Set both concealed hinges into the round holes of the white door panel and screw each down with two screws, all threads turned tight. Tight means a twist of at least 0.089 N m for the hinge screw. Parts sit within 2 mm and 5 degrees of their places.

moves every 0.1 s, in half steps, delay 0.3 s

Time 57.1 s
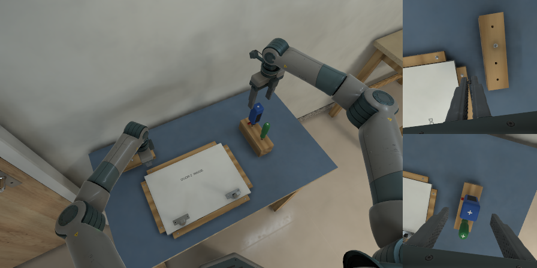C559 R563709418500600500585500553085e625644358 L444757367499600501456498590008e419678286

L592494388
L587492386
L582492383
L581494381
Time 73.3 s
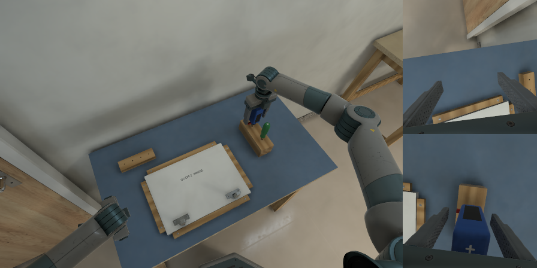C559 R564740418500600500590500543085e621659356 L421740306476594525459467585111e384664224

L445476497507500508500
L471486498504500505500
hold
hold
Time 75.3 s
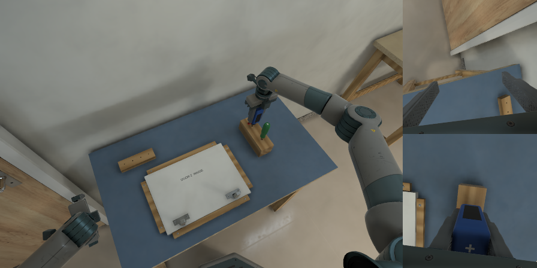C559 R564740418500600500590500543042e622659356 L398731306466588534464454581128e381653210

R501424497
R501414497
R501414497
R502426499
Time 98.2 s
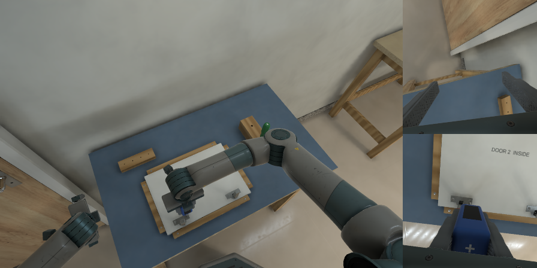C559 R487736313501600499590500543042e564676346 L398731306466588534464454581128e381653211

R502512499
R502514499
hold
hold
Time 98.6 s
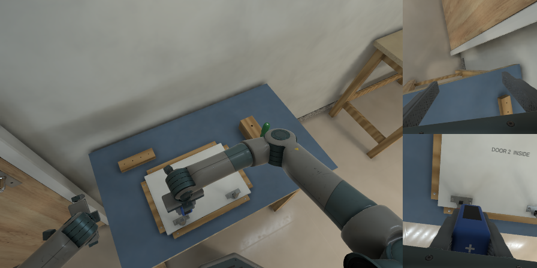C559 R487737313501600499590500543042e564676346 L398731306466588534464454581128e381653211

hold
R502514499
hold
hold
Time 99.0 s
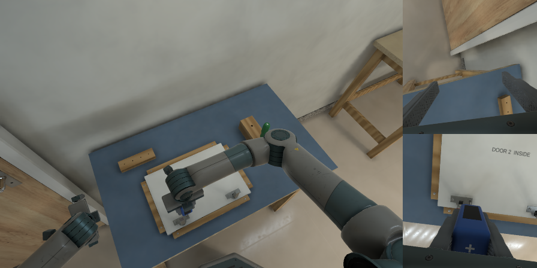C559 R487737312501600499590500543042e564676346 L398731306466588534464454581128e381653211

hold
hold
hold
hold
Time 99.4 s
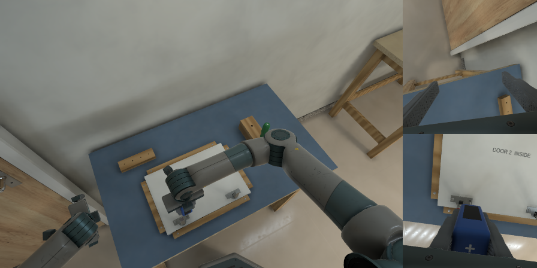C559 R487737312501600499589500545042e564676346 L398731306466588534464454581128e381653211

R503512501
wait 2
R502508499501500502500
R502504499501498502500
R501498497501494502500
R501492497501492502500
R501484497
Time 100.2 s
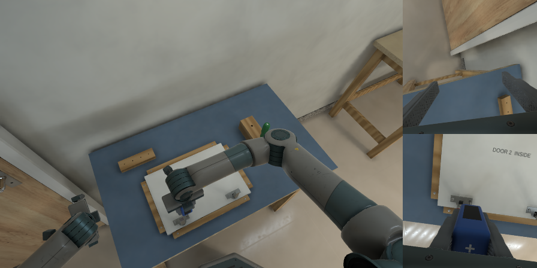C559 R487737313501600499590500545042e564676346 L398731306466588534464454581128e381653211

R499474498
R485464495
R469460492500504500500
R448464481500508500500
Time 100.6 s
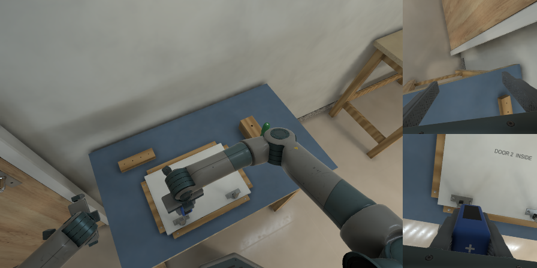C559 R486736312500600499588500548042e564675346 L398732306466588534464454581128e381653211

R441470473502510499500
R454478464503508501500
R478484465e466486489
R497492475e487488499
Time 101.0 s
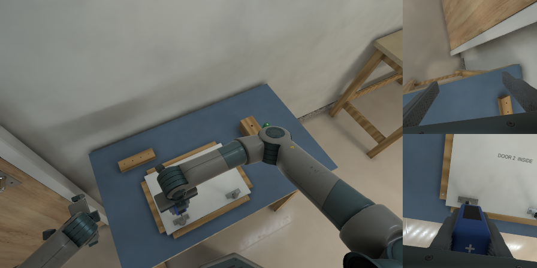C559 R480730311500600499589500545042e559672345 L398731306466588534464454581128e381653211

Re494490502
hold
hold
hold
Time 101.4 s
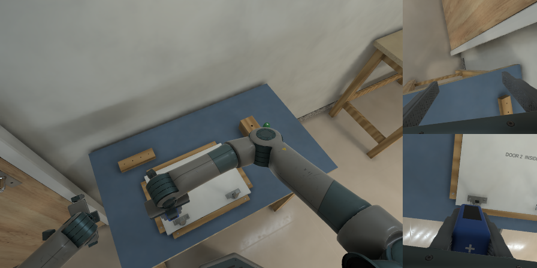C559 R475728306500600501590500543042e551670343 L398732306466588534464454581128e381653211

R500506500
R499514503
R500520504
R499518503
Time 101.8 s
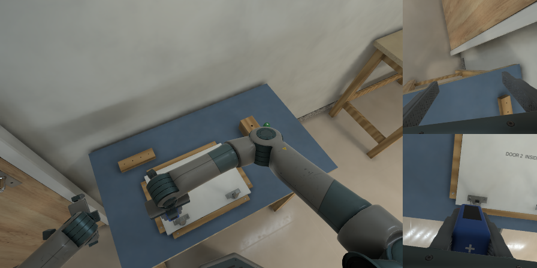C559 R475728306500600500590500543042e551669343 L398731306466588534464454581128e381653211

R501516502
R502512499
R502510499
R504508499
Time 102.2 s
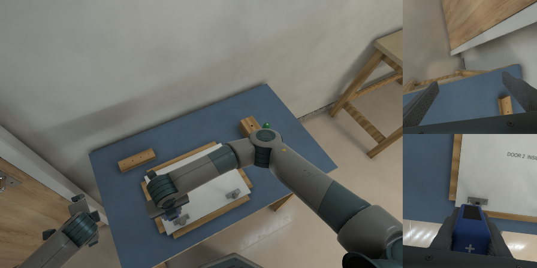C559 R475732306500600500590500543042e551671342 L398731306466588534464454581128e381653211

hold
hold
R502498499
hold
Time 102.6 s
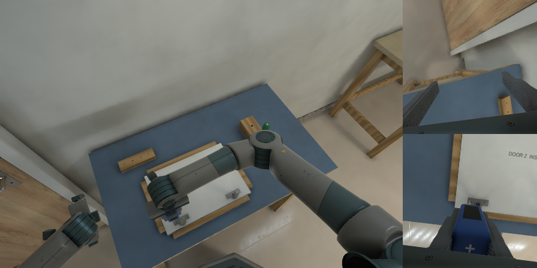C559 R475734306500600500590500543042e552672342 L398731306466588534464454581128e381653211

hold
R502502499
R502506499
R502510499
R502512499501500502500
hold
R502514499
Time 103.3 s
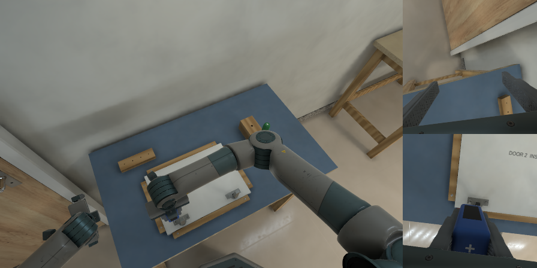C559 R475734306500600500590500543042e552672342 L398731306466588534464454581128e381653211

hold
hold
hold
hold
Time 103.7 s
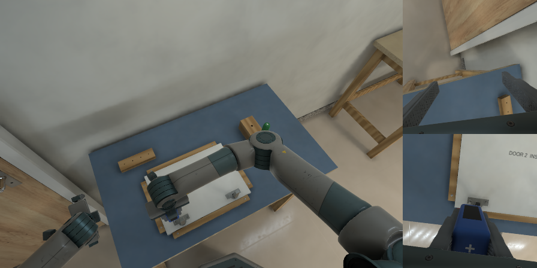C559 R475735306501600500590500543042e552673342 L398731306466588534464454581128e381653211

R502512499
hold
R502512499
hold
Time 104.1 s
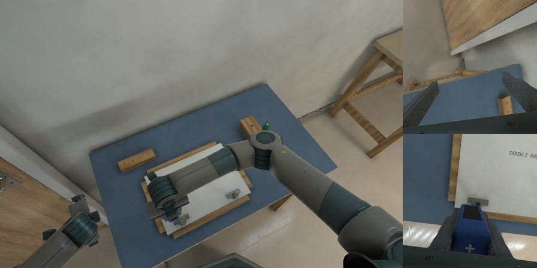C559 R475735306501600500590500543042e552673341 L398731306466588534464454581128e381653211

R502512499
R502512499
R502512499
R502512499
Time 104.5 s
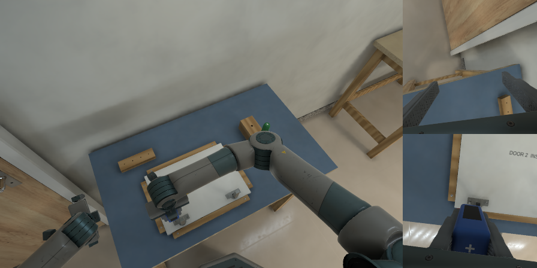C559 R475735306501600500590500543042e552673341 L398731306466588534464454581128e381653211

R502512499
R502512499
R502512499
R502512499
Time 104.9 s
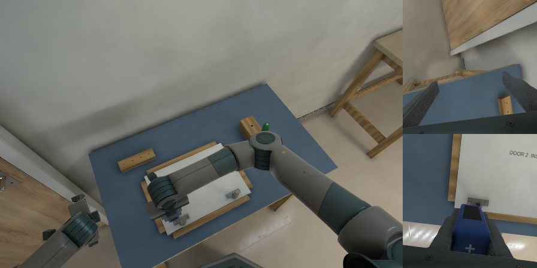C559 R475736306501600500590500543042e552673341 L398731306466588534464454581128e381653211

R502512499
R502512499
R502512499
R502512499
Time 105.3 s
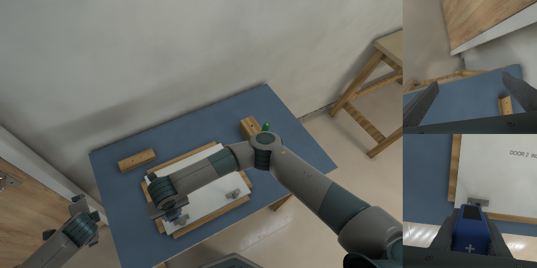C559 R475736306501600500590500543042e552673341 L398731306466588534464454581128e381653211

R502512499
R502512499
R502512499
hold
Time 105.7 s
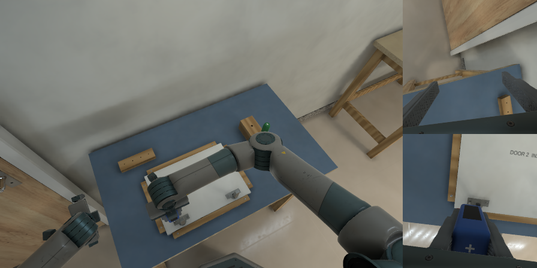C559 R475737306501600500590500543042e552674341 L398731306466588534464454581128e381653211

hold
hold
R502514499
hold
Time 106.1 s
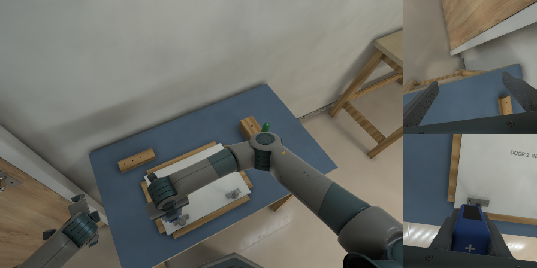C559 R475737306501600500590500544042e552674341 L398731306466588534464454581128e381653211

hold
R502512499
hold
hold
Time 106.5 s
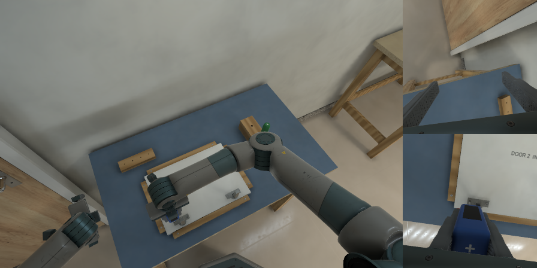C559 R475737306501600500589499545042e552673341 L398731306466588534464454581128e381653211

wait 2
R502508499501500502500
R502504499501496502500
R501496497500494500500
R501490497500492500500
R504476499
R508462503
